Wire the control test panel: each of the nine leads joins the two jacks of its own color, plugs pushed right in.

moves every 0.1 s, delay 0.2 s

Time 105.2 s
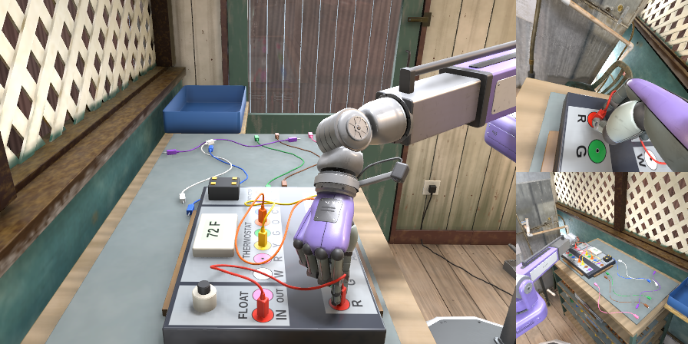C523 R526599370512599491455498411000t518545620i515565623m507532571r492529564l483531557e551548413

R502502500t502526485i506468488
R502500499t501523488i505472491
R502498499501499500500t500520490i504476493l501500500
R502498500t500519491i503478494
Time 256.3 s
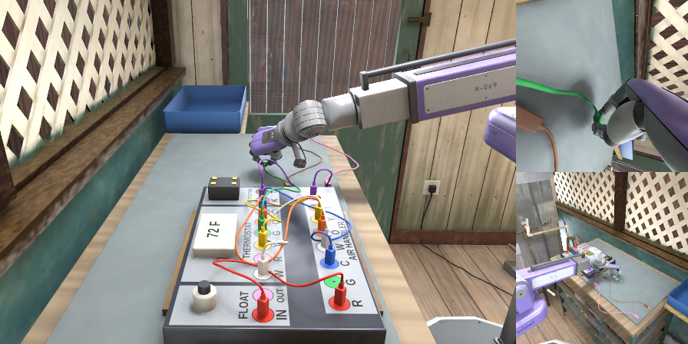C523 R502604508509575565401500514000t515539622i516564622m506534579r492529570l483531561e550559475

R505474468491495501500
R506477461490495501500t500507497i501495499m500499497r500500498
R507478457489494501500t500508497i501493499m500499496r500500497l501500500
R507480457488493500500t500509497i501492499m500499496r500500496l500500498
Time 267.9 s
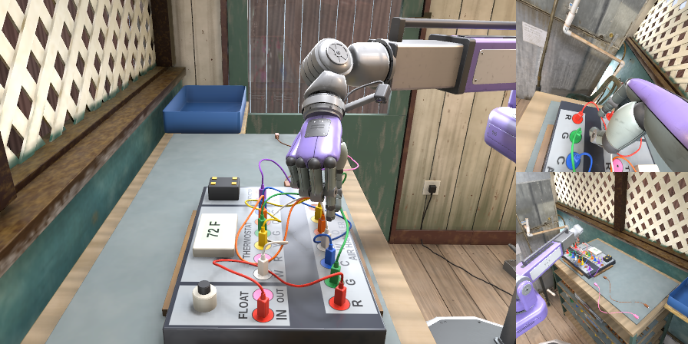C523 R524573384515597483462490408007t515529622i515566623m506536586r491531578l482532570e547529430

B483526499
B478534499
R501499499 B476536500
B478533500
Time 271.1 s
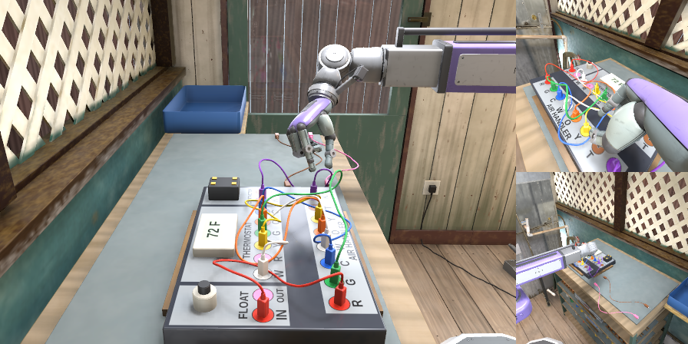C523 R526578440525585454412499452009t515528622i515567623m506536586r491531578l482532570e561536474

R494511549495513498500
R494515548495512498500
R495520547495511498500
R495525544495511499500
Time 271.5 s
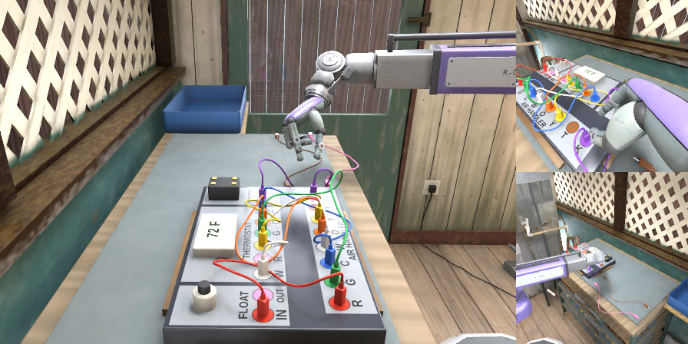C523 R522583464517579442404500471009t515528622i515567623m506536586r491531578l482532570e563544496

R495529541496510499500
R496529536497509499500
R497526528497507500500
R499521519498505500500
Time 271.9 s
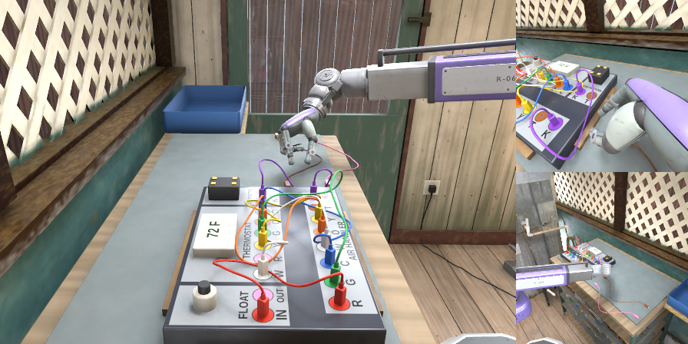C523 R520593479511575435401500484009t515528622i515567623m506536586r491531578l482532570e564552508

R500514512499503500500
R500508505500502500500
hold
R501501500
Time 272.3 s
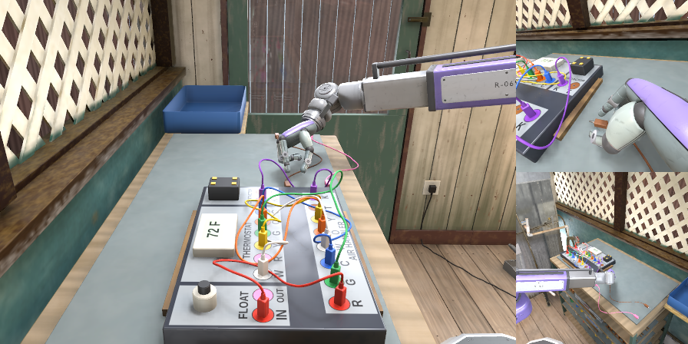C523 R519601487506573432400500491009t515528622i515567623m506536586r491531578l482532570e565562515

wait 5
R501499499
hold
hold
hold
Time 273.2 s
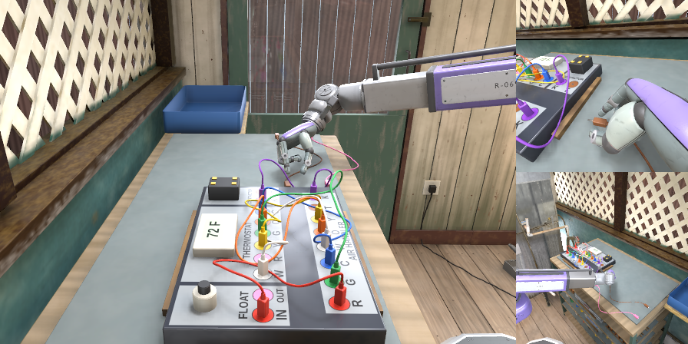C523 R519602487506573432400500492009t515528622i515567623m506536586r491531578l482532570e566562515

R499501500500499500500
R497503499
R493507498500498500500
R491509498500497500500
R492510499500497500500
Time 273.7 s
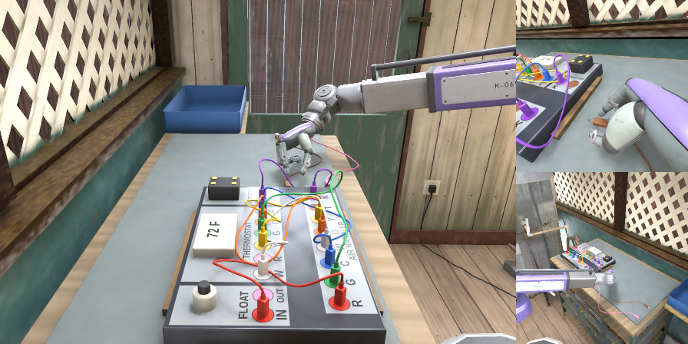C523 R518603487506573432400500491009t515528622i515567623m506536586r491531578l482532570e565563515

R494510499500498500500t500502500i500497500
R497509499t500505500i501494499
R499507499
R500505500t500505500
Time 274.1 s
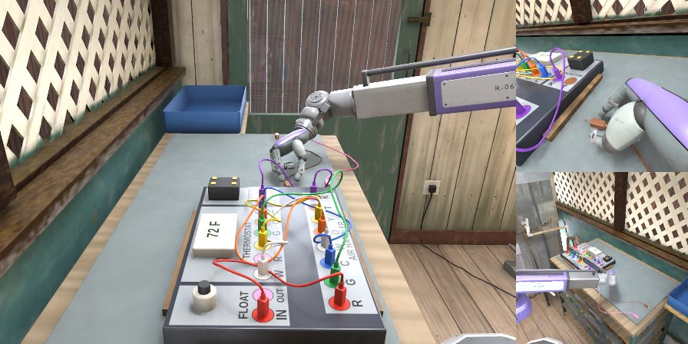C523 R515607486509573432401500487008t515528622i515567623m506536586r491531578l482532570e560567516

R501503500t500504500i499506501
R501501500t500504500i499507501
Rt500504500
Rt500504500
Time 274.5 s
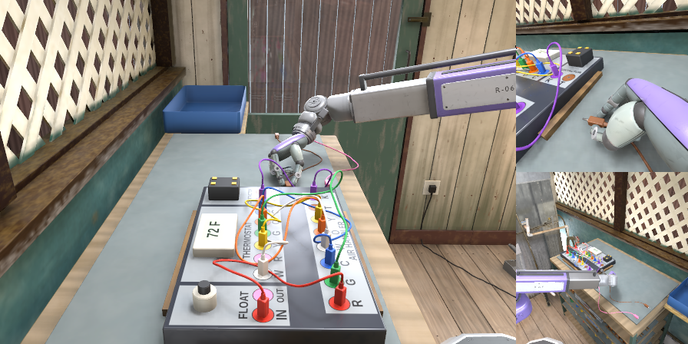C523 R514610486509573432401500487000t515534622i516562622m506536586r491531578l482532570e559569516

Rt499505500
Rt499506500
Rt499506499
Rt499506499
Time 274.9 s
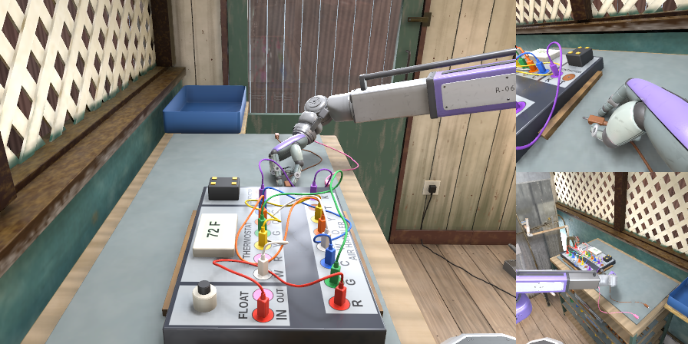C523 R515610486509573432401500487001t516536623i515568623m506536586r491531578l482532570e559569516

Rt499503498i500497499
Rt499507497i501492499m500500499r500499498l501500499
Rt500511495i502488498m500498496r500499496l502499496
Rt499507497i501494499m500498496
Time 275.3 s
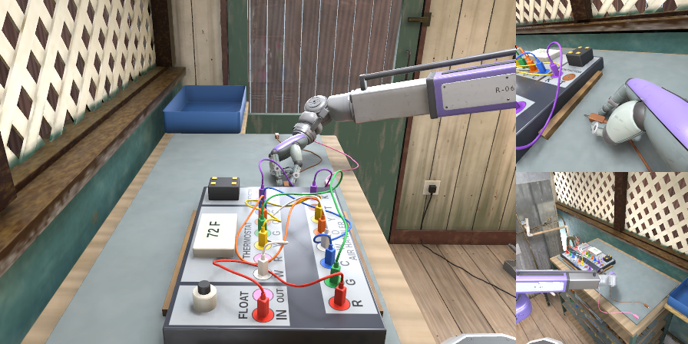C523 R515610486509573432401500487000t517539623i515568623m506536586r491531578l482532570e559569516

R501497500502500500500t499505498i500496499m500498496r500499496l502499496
R501493500504500501500m500498496r500499496l501500497
R502485497506501501500m500498496r500499496l501500497
R502478494508502501500m500498496r500499496
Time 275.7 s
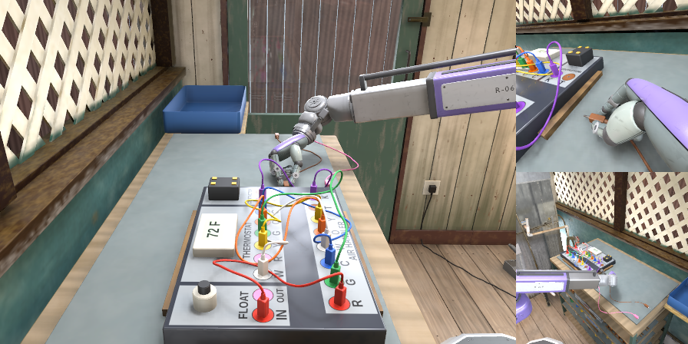C523 R514610486509574433401500487000t516540622i516565622m506535584r492530575l483531566e559569515

R503470489511503501500
R504464484513503502500t500505498m500499496r500500497l500500499
R506462480514502502500r500500497
R506463477515502501500t501507497i501494499m501499496r500500497l500500499
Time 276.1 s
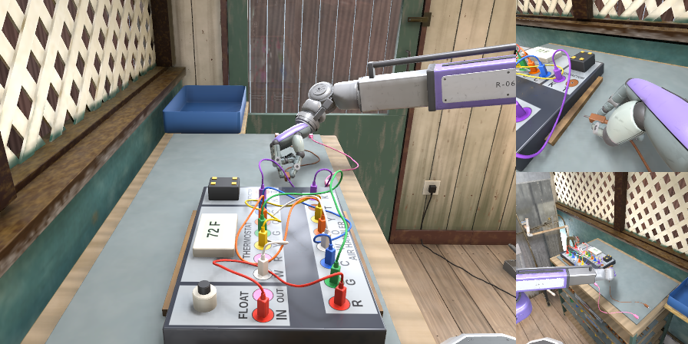C523 R515600483506583444401501490000t516540622i515565622m506534581r492529571l483531563e563553505

R506468477516503501500t501508497i501493499m501499496r500500496l501500498
R506473477516503501500t501509497i501491499m500499496r500499496l501500497
R506478478516503501500t501509497i501490498m500499496r500499496
R505482479517504501500t501510496i502489498m500499496r500500496l501500498
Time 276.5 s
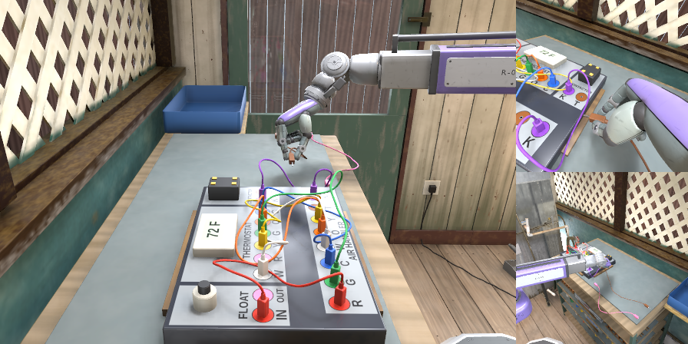C523 R517585474502594465400500494000t516541621i515565623m507533577r492529568l483531560e568537488

R505486479517504500500m500499496
R505489479517503500500t501512496i501489498m500499496r500500497
R505492480517503500500
R505494480517503500500
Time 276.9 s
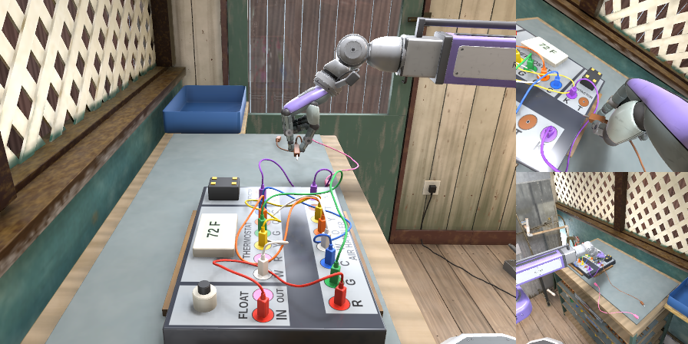C523 R519579467500599486400500499000t516541621i516564622m507533573r492529565l483531558e572531474

R506496480517503499500
R506498480518503499500
R505498480518503499500
R505498480517503499500
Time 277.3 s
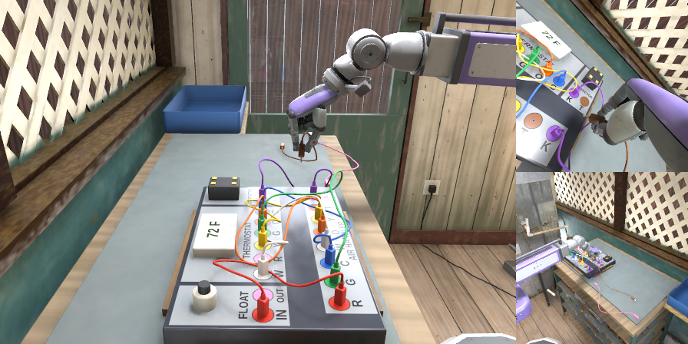C523 R521577459501599511400500504000t516540622i516563622m507532571r492529564l483531557e574528456

R505499480517503499500
R506500481518503498500
R506500481517504498500
R505501481517504498500
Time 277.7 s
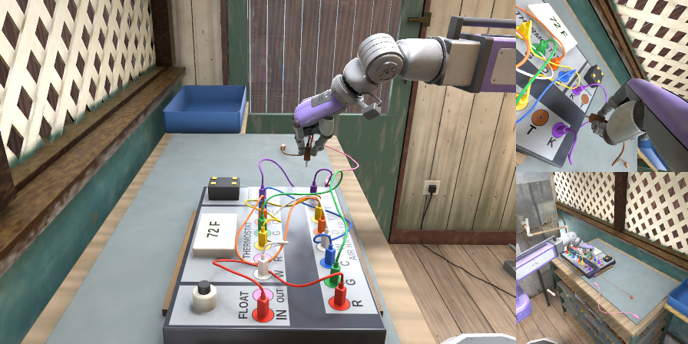C523 R523576450503593537400500509000t516540622i516563622m507532571r492529564l483531557e574529439

R505504482517503497500t502513495m500500498
R505507483516503497500
R504513485513503498500
R504519488510502498500
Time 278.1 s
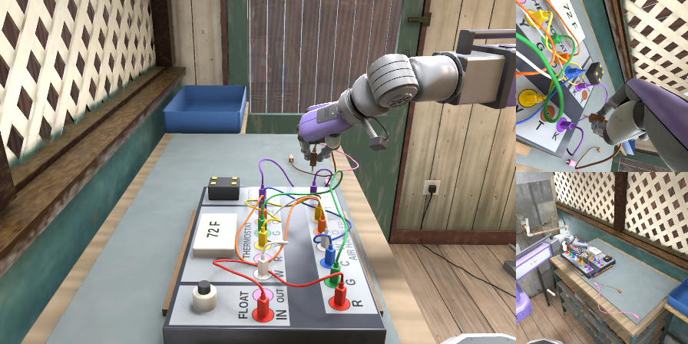C523 R526576443508580559401500514000t516540622i516563622m507532571r492529564l483531557e573534421

R503523493507501498500
R502525497504501499500
R501523499t500512496
R500518500t499510496i501491498
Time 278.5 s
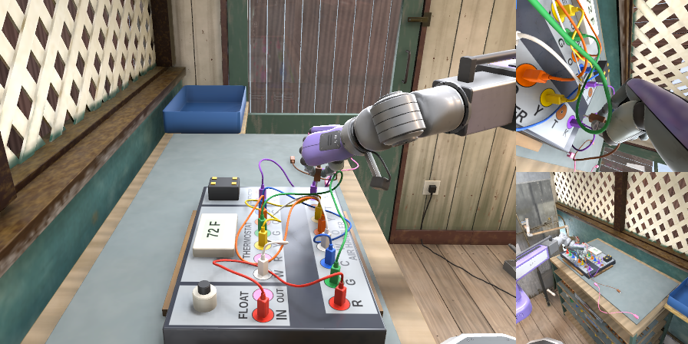C523 R527584438512569571401500517000t517541622i516563622m507532570r492529564l483531557e572544411

R500512501t499507497i501495499m500500501r499501499
R501506501m500500503r499501500l500500503
Rt500507498m500500504r499501502l500500504
Rm500500504
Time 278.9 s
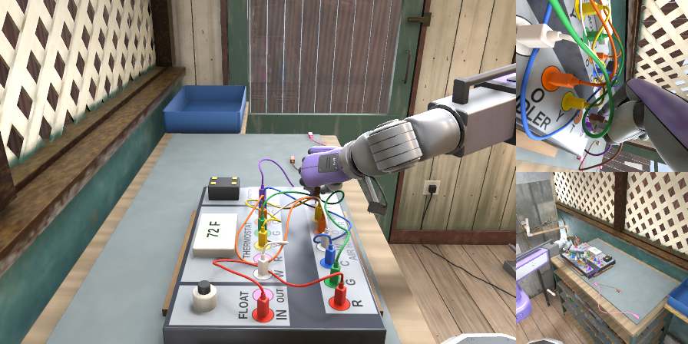C523 R527592437513568572402500518000t516541622i515565623m507533571r492529565l483531557e571552410

hold
hold
Rm500501503r500500501l501501502
hold
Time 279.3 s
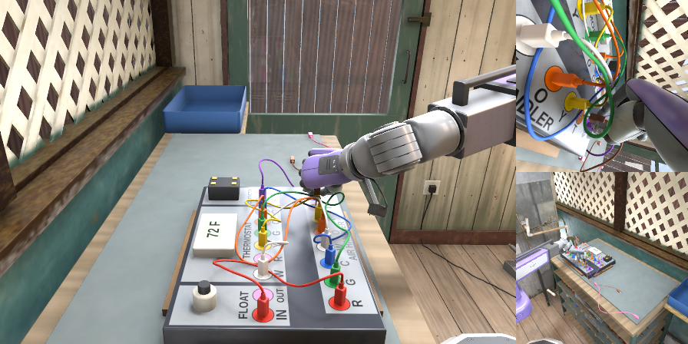C523 R527593437513568572402500517000t516541623i516565623m507533573r492529568l483530560e571552410

R500499502
hold
R501499502
hold
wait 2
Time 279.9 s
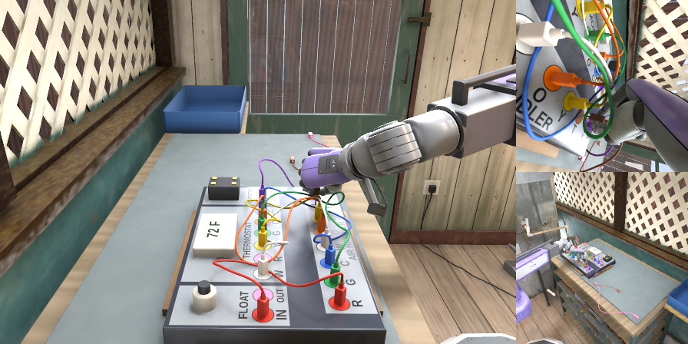C523 R527593438513568572402500518000t516541623i516565623m507534575r492530569l483531561e571552410

R500502501503500498500
R500504501506500497500
R500505501505500498500
R500505501501500499500
R501503502492500501500
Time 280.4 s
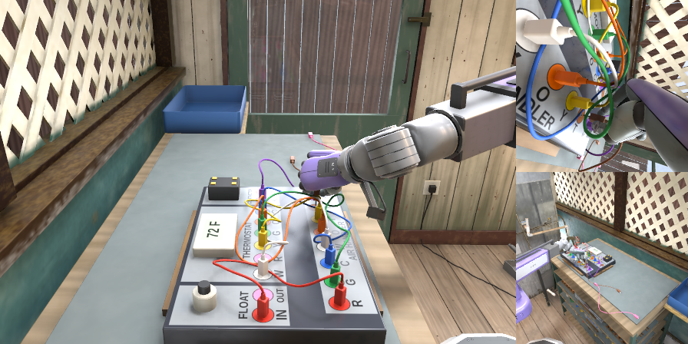C523 R527593438514565575402502518000t516541623i516565623m507534575r492530569l483531561e570553409

R501500504484500503500
R502498505481500504500
R502498504481500504500
R501499504480500504500t501508497i501492499r500500498
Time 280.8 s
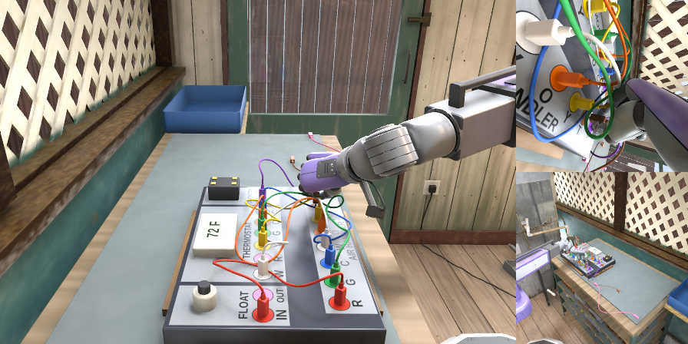C523 R527595438514572568402502517000t515541622i516565623m507534575r492530569l483531561e571552412

R501499504480500504500t501507497i501493499
R501499504480500503500t501508497i501492499
R502499505481500503500t501509496i501491498m500499500r500500497l501500500
R502500505481500504500t501508497i501493499
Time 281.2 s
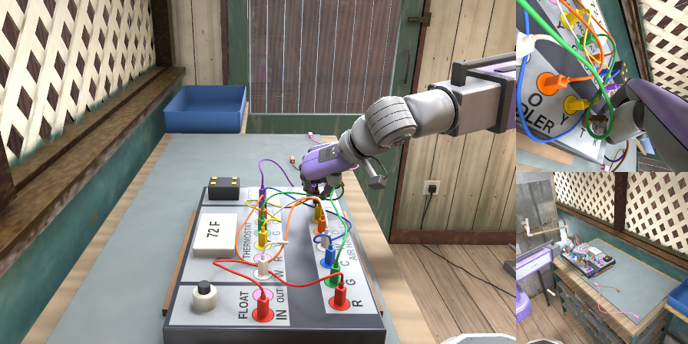C523 R527595438509589545401502517000t515541622i516565623m507534575r492530569l483531561e574546423

R501500504482500504500t501509496i501491498m500499499l501500499
R501499503488500502500t501510496i501490498m500500498r500500496l501500499
Rt502511496i502488498m500500497l501500498
R500500501t501508498i501493499
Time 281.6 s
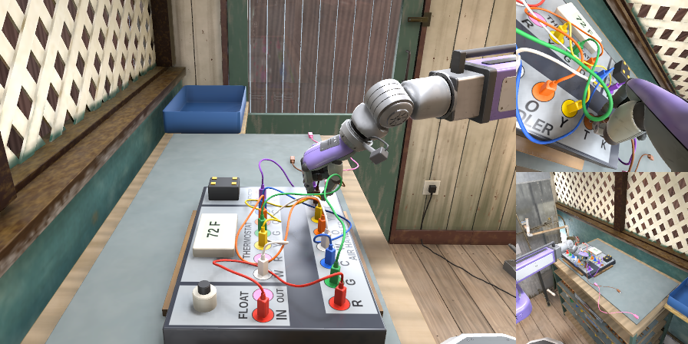C523 R528595439504598518401501516000t515541622i515565623m507533574r492530568l483531560e578543435

Rt501506498i501494499m500500501r499500499l501500501
R501500501500499501500t501510496i501492498m500500503r499500501l500500503
R501501500500495502500t503519491i503483495r499500502
R501503500500491502500t505529484i505471490r499500500
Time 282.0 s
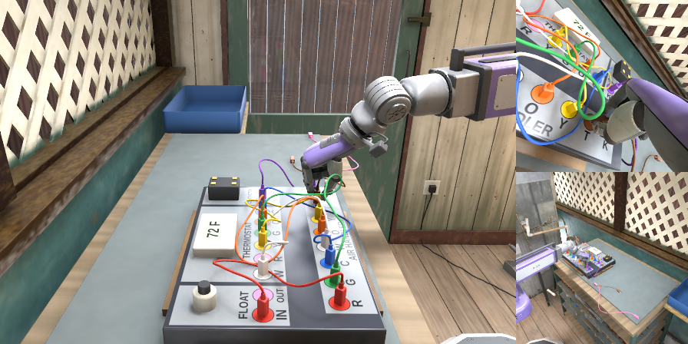C523 R528595439504599514401502516000t515540623i516564622m507533572r492529565l483531558e578543437

R502505500500488502500t505529484i506469489m500499499r500500497l501500500
R502507501500488502500t505532481i506465486m500499498l501500498
R502509501500488502500t507536477i508461482m500499498r500500496
R502509501500487502500t508539473i509458479m500500498
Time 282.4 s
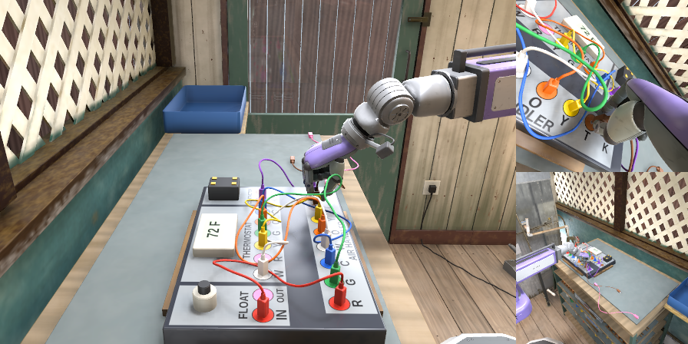C523 R528596439499599515400499505000t514542622i515564622m507533573r492529567l482531560e580544439

R502510502500487501500t508540471i509456477l501500499
R501510502500488499500r500500498
R501510503500488499500
R500508503500489499500
